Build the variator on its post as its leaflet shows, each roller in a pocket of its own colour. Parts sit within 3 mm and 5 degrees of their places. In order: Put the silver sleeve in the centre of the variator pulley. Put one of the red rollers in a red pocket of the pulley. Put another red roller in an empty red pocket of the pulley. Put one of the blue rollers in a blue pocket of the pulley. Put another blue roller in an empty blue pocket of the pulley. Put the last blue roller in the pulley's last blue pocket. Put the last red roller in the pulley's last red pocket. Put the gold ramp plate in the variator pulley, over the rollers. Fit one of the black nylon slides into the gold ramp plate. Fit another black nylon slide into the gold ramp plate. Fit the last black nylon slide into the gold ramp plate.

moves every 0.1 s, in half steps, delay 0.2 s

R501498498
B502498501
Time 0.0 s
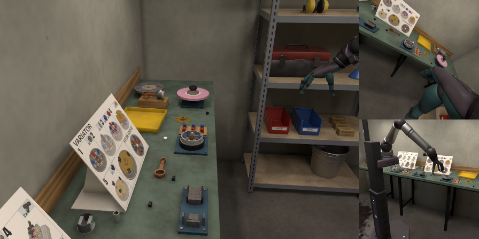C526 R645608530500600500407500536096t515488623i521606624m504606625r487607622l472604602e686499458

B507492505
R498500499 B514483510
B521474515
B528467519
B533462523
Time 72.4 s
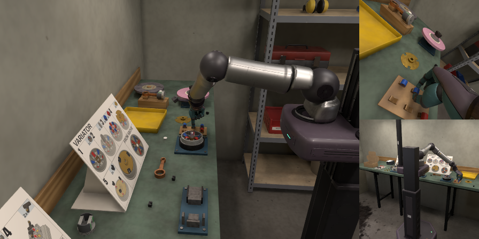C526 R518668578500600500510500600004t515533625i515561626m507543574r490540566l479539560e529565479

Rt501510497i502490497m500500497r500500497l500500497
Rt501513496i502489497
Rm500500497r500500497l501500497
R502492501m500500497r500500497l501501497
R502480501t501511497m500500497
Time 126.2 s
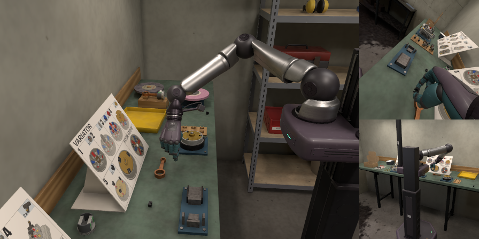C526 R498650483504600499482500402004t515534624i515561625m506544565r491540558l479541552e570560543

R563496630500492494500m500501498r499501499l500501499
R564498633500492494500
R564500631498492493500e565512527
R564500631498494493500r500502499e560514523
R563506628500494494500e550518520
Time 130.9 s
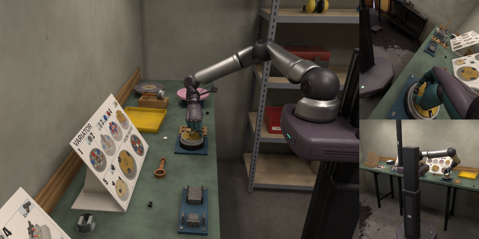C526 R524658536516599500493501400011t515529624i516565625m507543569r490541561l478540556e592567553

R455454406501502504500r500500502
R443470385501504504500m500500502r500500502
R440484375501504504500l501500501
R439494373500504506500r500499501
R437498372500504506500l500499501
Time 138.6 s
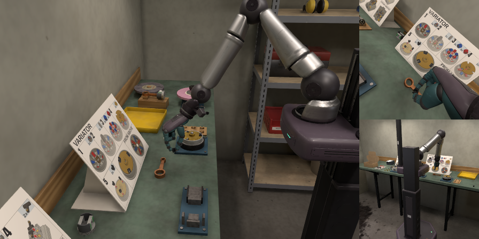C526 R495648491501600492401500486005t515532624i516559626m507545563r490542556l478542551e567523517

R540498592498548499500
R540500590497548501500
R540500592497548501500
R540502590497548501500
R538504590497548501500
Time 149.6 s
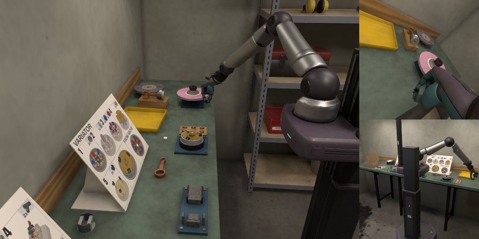C526 R537650614498600498444500583004t515533624i516559625m507544564r490542557l479541552e592535542

R473492425499550502500
R473494425501550503500
R474496423501550503500
R472496422501550503500
R472498422499550502500
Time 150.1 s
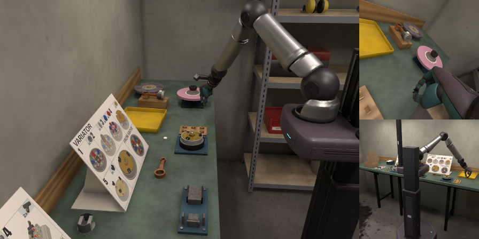C526 R532649599495600499477500597004t515533624i516560625m507544563r490542556l478541551e560530517

R472498422499550502500
R473498421499550502500
R471498420501550503500
R471498420502550501500
R470500422502550501500e455552387
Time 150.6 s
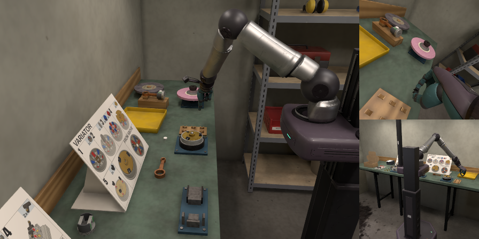C526 R526648583492600501514500599004t515533624i516560625m507544563r490542556l478541551e541537489

R472500422501550503500e467550400
R474500423501550503500e476546411
R474500423501550503500
R470498422501550503500
R472500422499550502500
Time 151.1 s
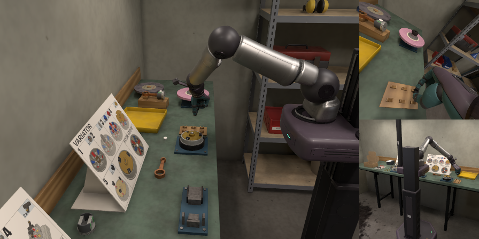C526 R519648567492600505548500588004t515533624i516560625m507544563r490542556l478541551e533547468

R471502424500550500500
R473506425502550501500
R475514427502550501500
R477522433501546503500
R482530454499536502500
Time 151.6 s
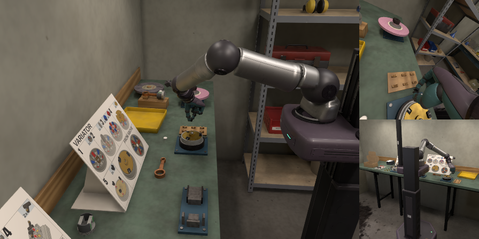C526 R513649551493599509576500565004t515533624i516560625m507544563r490542556l478541551e532555457

R490536473500524500500
R497528490500514500500
hold
R502506501
hold
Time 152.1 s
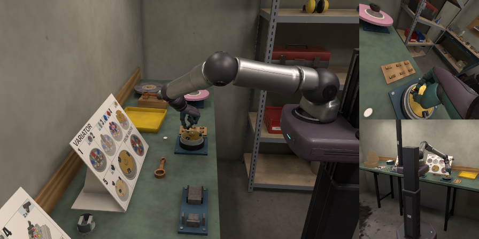C526 R510655543495599511588499547004t515533624i516560625m507544563r490542556l478541551e530561456

hold
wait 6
R502500505498502499500
R504502508497502497500
R505506504
R507508498
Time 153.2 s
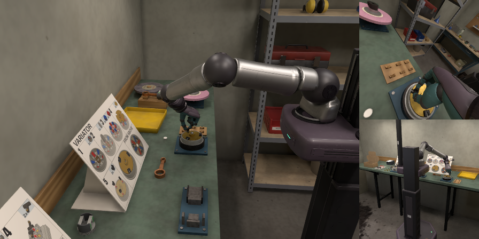C526 R510655544495599511588500547004t515533624i516560625m507544563r490542556l478541551e530561457

R505506498
R502504501
R500502506
R499502508
R500502506
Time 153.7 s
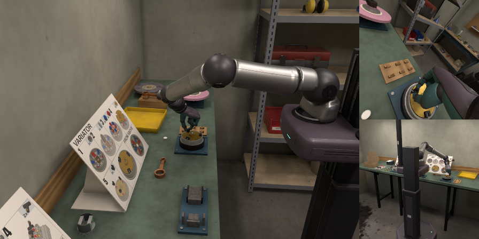C526 R510657544496599510589499546004t515533624i516560625m507544563r490542556l478541551e530562458

R501504504
R502508501
R503510499
hold
hold
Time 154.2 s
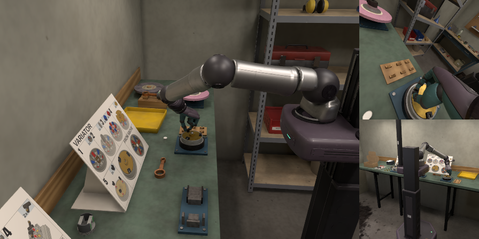C526 R510658545496599510589499546004t515533624i516560625m507544563r490542556l478541551e529563459

hold
hold
hold
Rt501506499i500495499
Rt499500500i500499500
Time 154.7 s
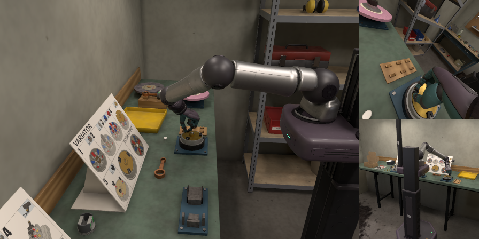C526 R510658544496599510589499546004t515533624i516560625m507544563r490542556l478541551e529564459

Rt500498500i500502500
Rt500496500i500504500
hold
Ri500503500m500500501
Rm500498504r500498503l501498502
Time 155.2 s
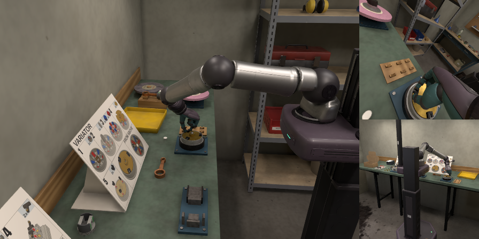C526 R510658544496599510589499546009t515530624i516563626m507544563r490542556l478541551e529564459

Ri500501500m500499507r500499506l500498505
Ri499501500r500499505l500499504
Rm500500504l500499503
R502486501m500500502r500500502l501500502
R502464501m500500502r500500502
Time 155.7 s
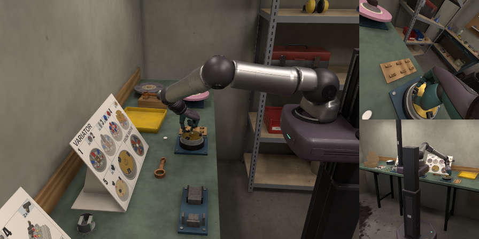C526 R510658544496599510589499546011t515528624i515566626m507543569r490540561l478539555e529564459

R508434496m500500502r500500502l501500502
R519408490m500500502r500500502l500500502
R537394479m500500502r500500502
R557394465m500500502r500500502l500500502
R576406452r500500502
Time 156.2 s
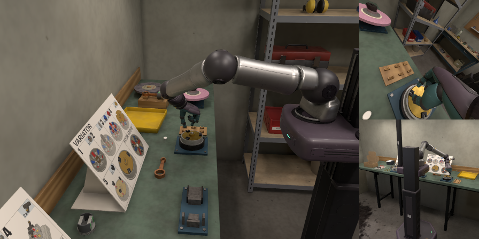C526 R512648544496599510589499546011t515528624i515566626m507543572r490540564l479539558e532554455

R587418446m499501502
R584434449
R570450457
R549466470
hold
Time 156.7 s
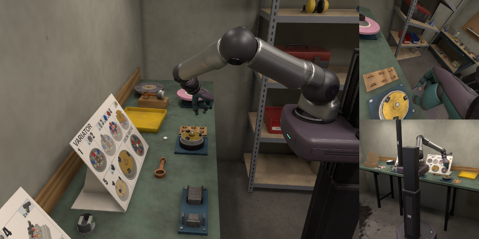C526 R527629534495599510589500546011t515528624i515566626m506543574r490540566l478539560e543537442

R512492496
hold
hold
hold
hold
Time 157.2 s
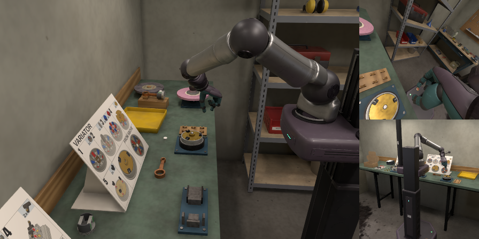C526 R531626531496599510589499546011t515528624i515566626m506543574r490540566l478539560e545535440

hold
hold
hold
hold
hold
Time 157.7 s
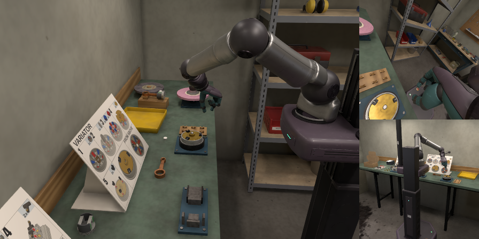C526 R531626531496599510589499546011t515528624i515566626m506543574r490540566l478539560e545535440

done
